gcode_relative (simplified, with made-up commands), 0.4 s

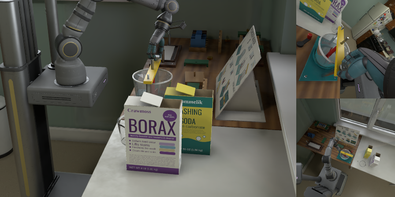R 428 48 176, 0 0 -100, -51 -86 -1, 26, tips 12 19 104, 18 57 105, 3 58 105. Base. Camera 692 -1731 821, -15 89 -42, 99 16 -1

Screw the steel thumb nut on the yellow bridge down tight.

G91 G1 X0.0 Y0.6 Z0.2 A-0.2 B0.0 C45.2 S29.3
M100 (thumb) 0.0 -1.0 0.1
M100 (index) 0.1 1.1 0.0
